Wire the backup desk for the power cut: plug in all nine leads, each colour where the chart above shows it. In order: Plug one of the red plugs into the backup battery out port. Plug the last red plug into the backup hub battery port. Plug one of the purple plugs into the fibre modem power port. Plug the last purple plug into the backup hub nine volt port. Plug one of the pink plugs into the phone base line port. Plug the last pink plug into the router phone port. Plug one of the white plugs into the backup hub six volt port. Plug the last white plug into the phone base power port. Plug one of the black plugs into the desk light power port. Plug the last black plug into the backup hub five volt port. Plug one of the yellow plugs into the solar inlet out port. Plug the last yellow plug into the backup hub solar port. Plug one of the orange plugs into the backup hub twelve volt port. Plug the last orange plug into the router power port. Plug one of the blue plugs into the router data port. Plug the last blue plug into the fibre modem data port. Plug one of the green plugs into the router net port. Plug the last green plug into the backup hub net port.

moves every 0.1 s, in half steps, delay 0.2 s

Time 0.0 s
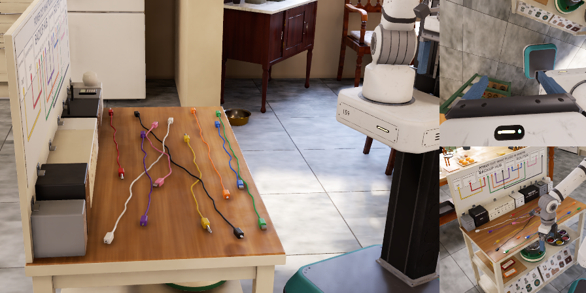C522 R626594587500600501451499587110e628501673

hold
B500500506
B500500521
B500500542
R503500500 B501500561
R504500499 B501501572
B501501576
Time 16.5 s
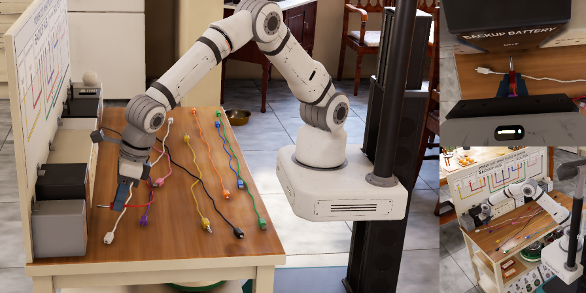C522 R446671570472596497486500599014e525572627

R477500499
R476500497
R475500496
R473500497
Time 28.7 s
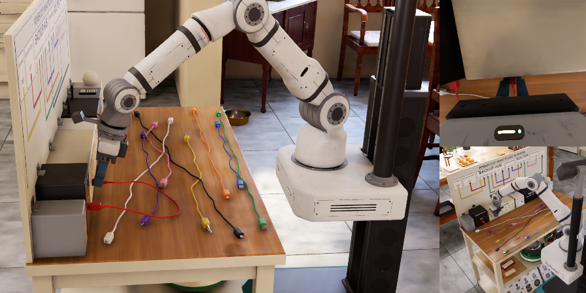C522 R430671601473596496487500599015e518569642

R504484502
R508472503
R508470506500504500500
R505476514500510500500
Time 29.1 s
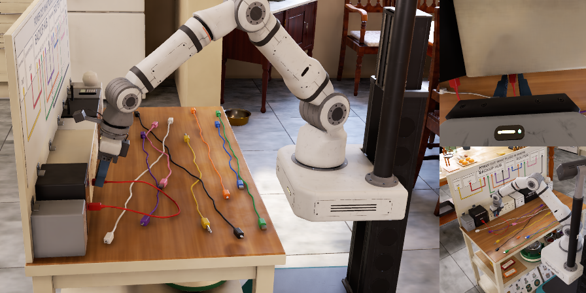C522 R431670602473596497487499599022e519568642

R507476534500520500500
R511472557499528499500
R513478577499534499500
R512488586500538500500
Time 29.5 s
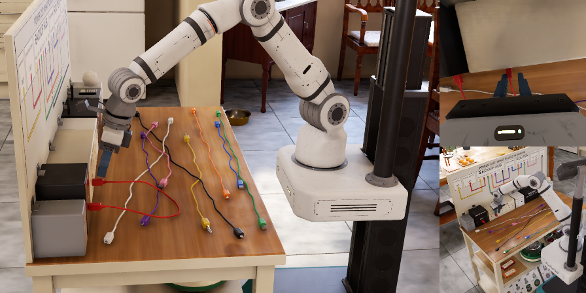C522 R433664605472596499494500600022e522565645

R512494591501538499500
R513498593501538499500
R512500594500540500500
R511500593500540500500
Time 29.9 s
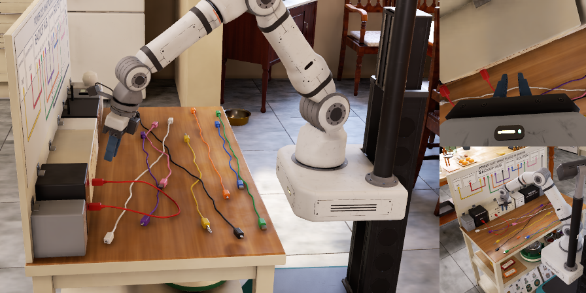C522 R435661622473596505520500598022e526559652

R511498593501538499500
R511500593501538499500
R512500591500538500500
R512498591500540500500
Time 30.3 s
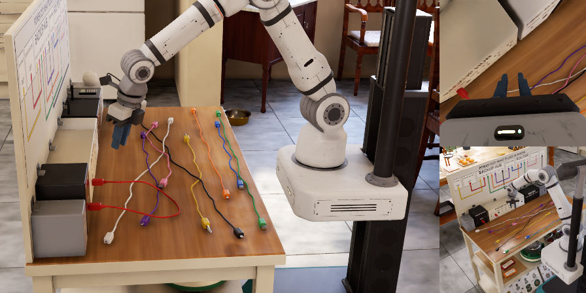C522 R438661642476596513547500588022e528556659

R512500591500540500500
R511500593500538500500
R511500593499538499500
R512498591500538497500
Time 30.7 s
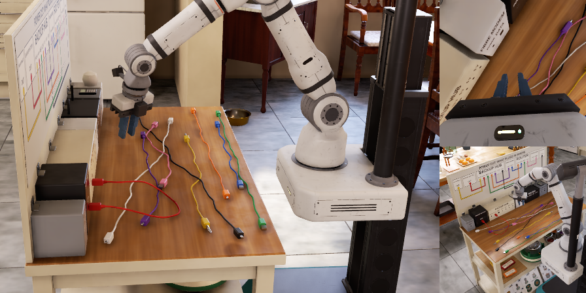C522 R440661662481596519570500571022e529555665

R512500591501538499500
R512502591501538501500
R512506591500538500500
R511514587500536500500
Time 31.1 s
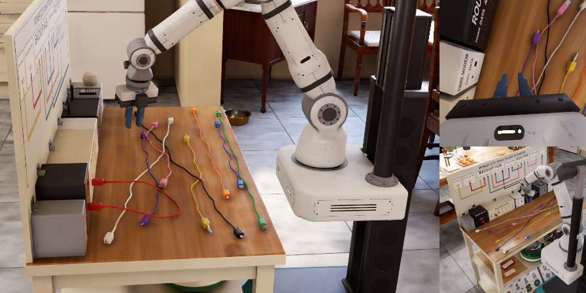C522 R443661681488597523587500549022e529554672

R509528578500532500500
R508538566500528500500
R506536548501520499500
R505526530501512499500
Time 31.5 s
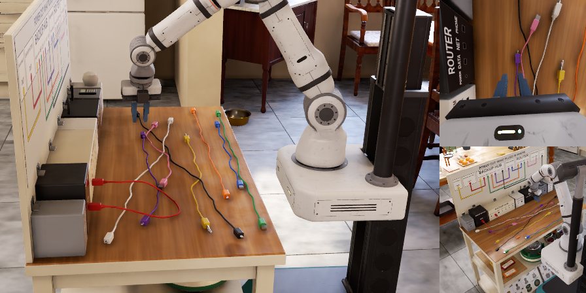C522 R445664699494597525597500524022e526556679

R504512513500506500500
hold
hold
hold
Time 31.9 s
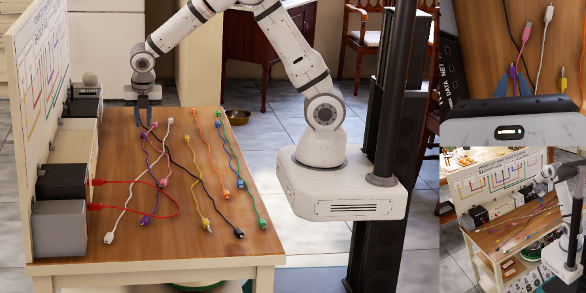C522 R446670707497597525599500514022e523558682

R500500500
R499506501
R500518503501498501500
R500530506
R500538506500498500500
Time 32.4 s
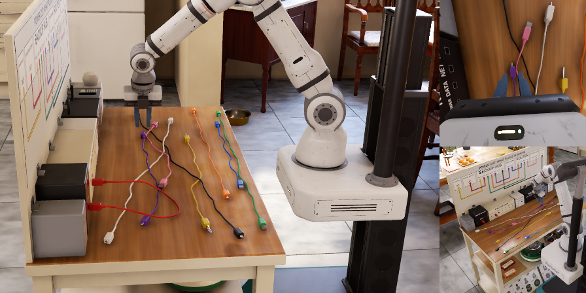C522 R446671707497597525599500514022e523558682

R498534504
R500524503
R501512501
hold
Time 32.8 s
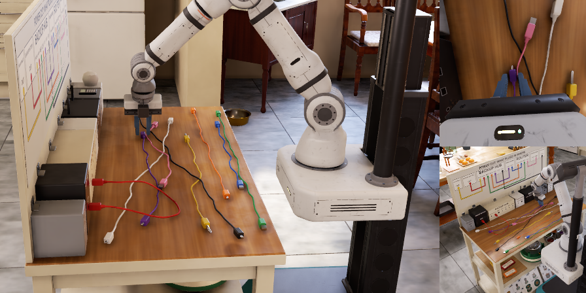C522 R446678708496597526599500515022e519561683

R500500500
R500500500500500500478
hold
hold
hold
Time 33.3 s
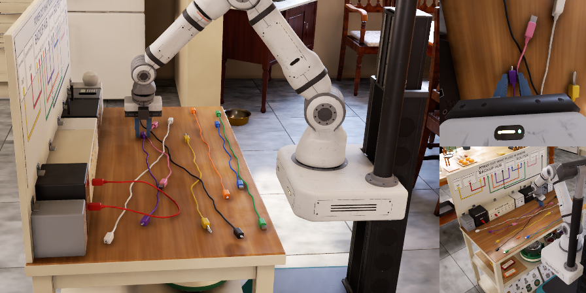C522 R446679708496597526599500515022e518562683

hold
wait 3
R500492500500498500500
R497482497500496500500
R496474490500488500500
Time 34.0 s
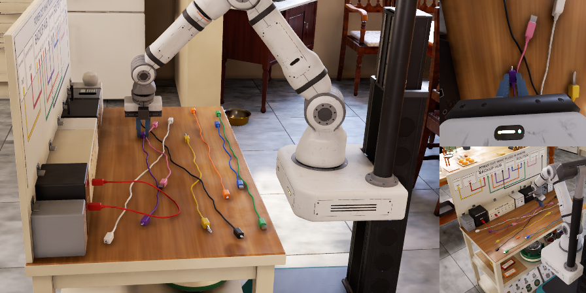C522 R446679708496597526599500515014e518562683

R493470480500478500500
R489472472500468500500
R486474470500462500500
R486476467500460500500
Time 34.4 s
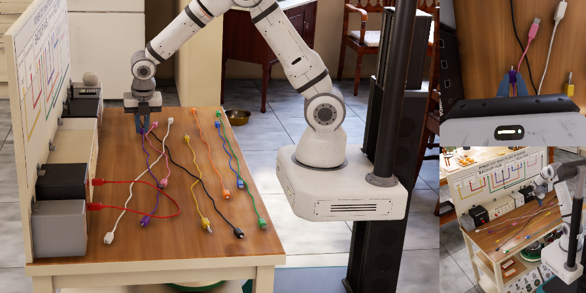C522 R445674706494597525597500524014e521560682

R486476467500460500500
R486476467500460500500
R486478467501460501500
R486480467501462501500
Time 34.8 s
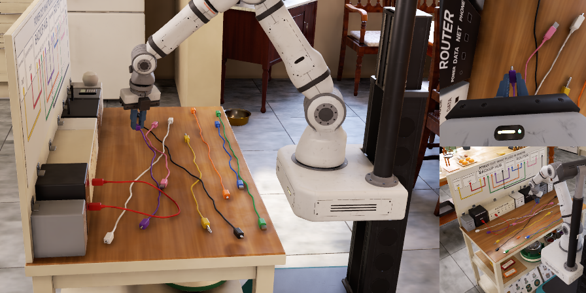C522 R442669699487597522586500550014e524557679

R486486464500462500500
R485492462500460500500
R485496460500460500500
R485496460500460500500
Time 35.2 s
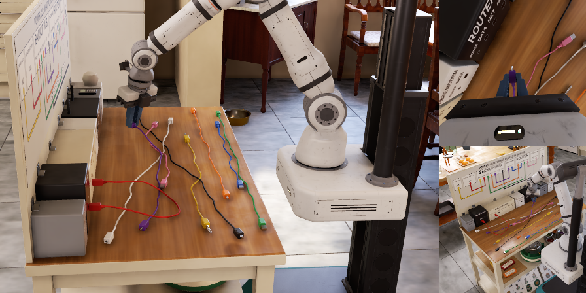C522 R439665692481596518568500573014e527555677

R485498460500460500500
R485498460499460501500
R485498460499460501500
R485498460500460500500
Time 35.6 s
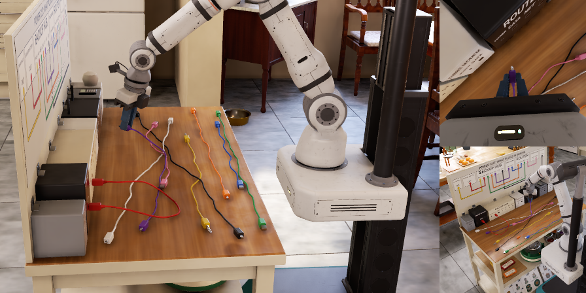C522 R436664683476596512544500590014e527555675

R485498460500460500500
R486500461500462500500
R485502462500464500500
R485514465500468500500
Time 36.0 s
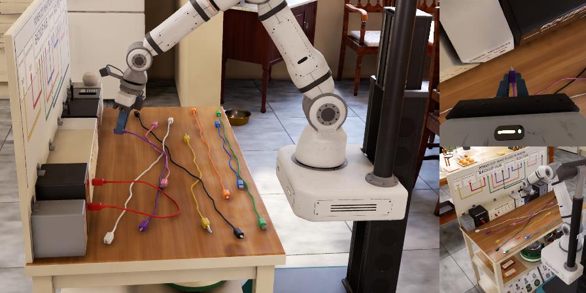C522 R433664674474596504516500599014e526556674

R485526471500472500500
R487528479499480501500
R491520487499488501500
R497510494
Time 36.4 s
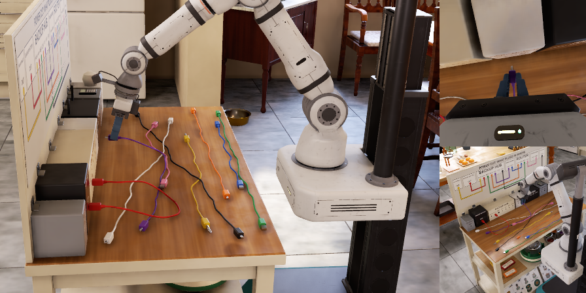C522 R430667667474596498492500600014e522559672

hold
hold
hold
hold
R492500500501500499500
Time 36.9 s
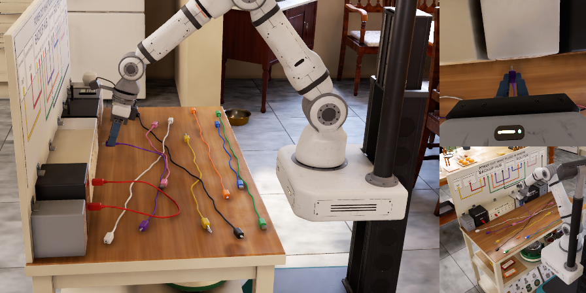C522 R428670666473596496487501599014e520560672

R485498498
R482500498
R482500498
R480500496
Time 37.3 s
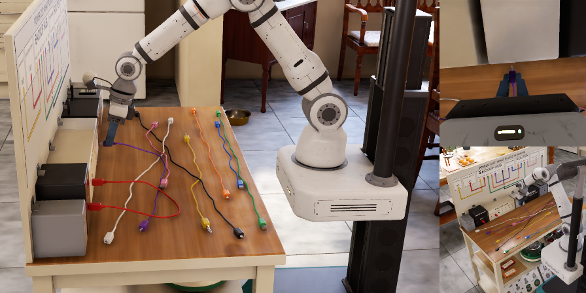C522 R426670665474597497487500599014e519561672

R478500496
R475500496
R475500496
R479500497
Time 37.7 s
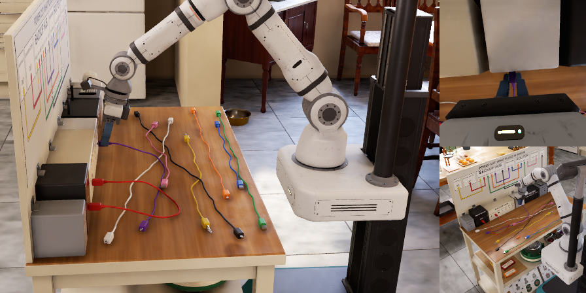C522 R423670665475597497487500599014e516563671

R485500498
R490500498
R496500498
R500500500
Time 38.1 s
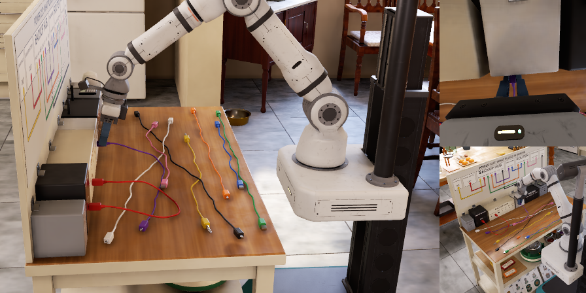C522 R422670665476597497487500599014e515564671

R503500500
hold
hold
R503500500500500500510
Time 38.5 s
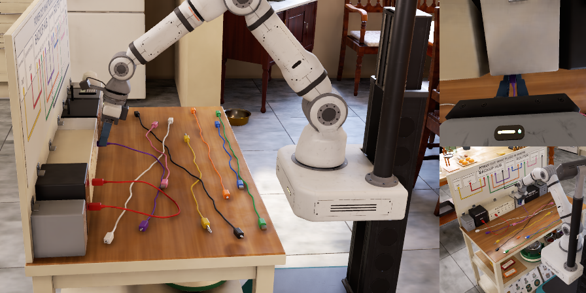C522 R422670665474596497487500599014e516563671

R503500500500500500508
hold
hold
R500496500
R504484502
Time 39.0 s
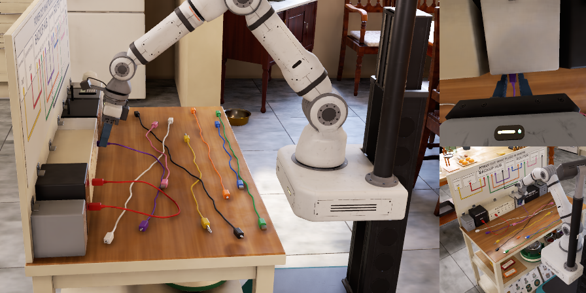C522 R423670665474596497487500599023e516563671

R508472500500498500500
R510470493500496500500
R510476481500492500500
R518480454501482499500
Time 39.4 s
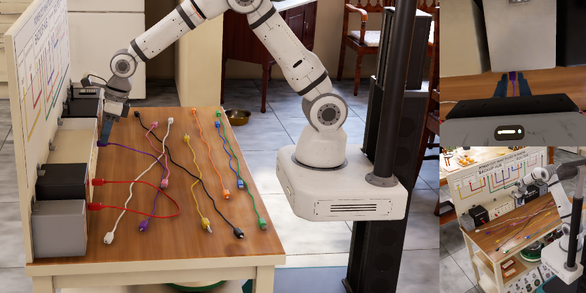C522 R423667665474596496486500599022e518562671

R528478429501472499500
R537482410500466500500
R541492399500462500500
R543498392500462500500
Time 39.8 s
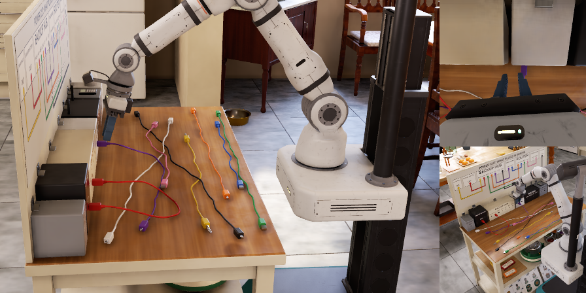C522 R427662656475597494474499597022e522559668

R543500392499462499500
R544498393499462499500
R544500393499462499500
R544500393500462500500
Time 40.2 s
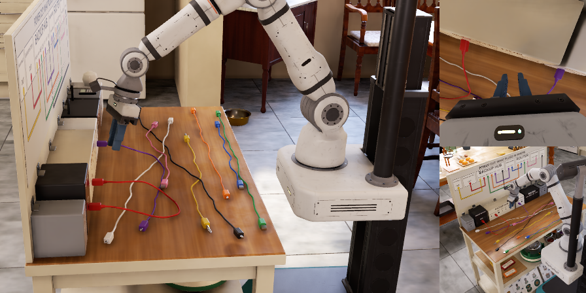C522 R436661634477597487449499586022e527557661

R542500395500462500500
R544500393499464499500
R543500392497464500500
R541500393499462501500
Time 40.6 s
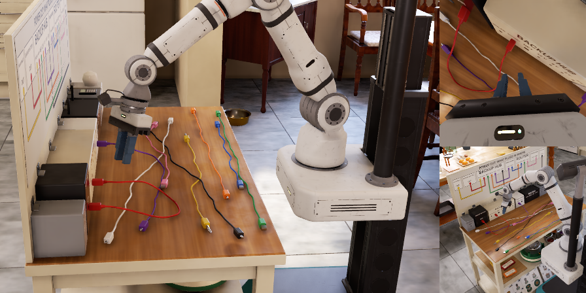C522 R445661611482597482427499568022e529557653

R542500395500462500500
R542504397499464499500
R539514403499466499500
R534528415500470500500
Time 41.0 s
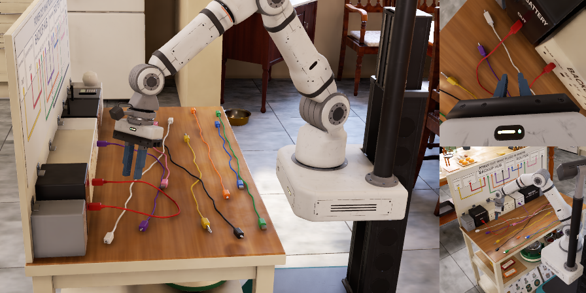C522 R454661589488597478411499546022e530559645

R528538429500476500500
R520536450499484501500
R513526470497490500500
R508512488
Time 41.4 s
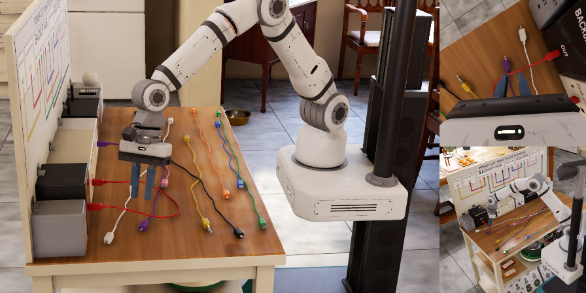C522 R461666571493597476403500526022e529564635

R502504496500498500500
hold
hold
R503502519
